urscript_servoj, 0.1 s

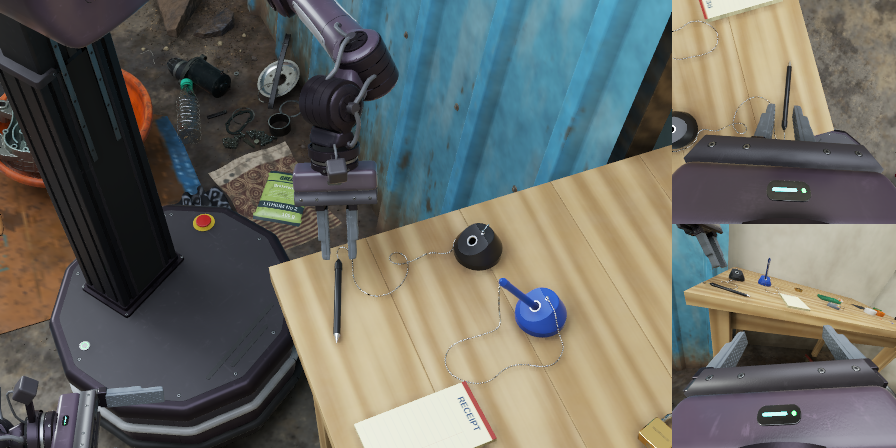R joints -10 61 -38 68 27 59 -139, 444 -397 38, 74 67 -7, 65 -68 34, 110. L joints 21 6 -31 91 -65 -60 -135, 496 -58 73, 30 -41 -86, -82 -57 -1, 25. Torso joints 775. Camera 1032 -713 1223, -39 47 -79, 81 58 -5
servoj([-0.1731, 1.0676, -0.6603, 1.1804, 0.4751, 1.0296, -2.4236]) # right
rq_move(0) # right
servoj([0.3743, 0.1125, -0.5408, 1.5901, -1.1264, -1.0425, -2.3551]) # left
rq_move(197) # left
set_torso([0.775])

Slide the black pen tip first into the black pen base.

servoj([0.3815, 0.0943, -0.5384, 1.5725, -1.1572, -1.0447, -2.3391]) # left
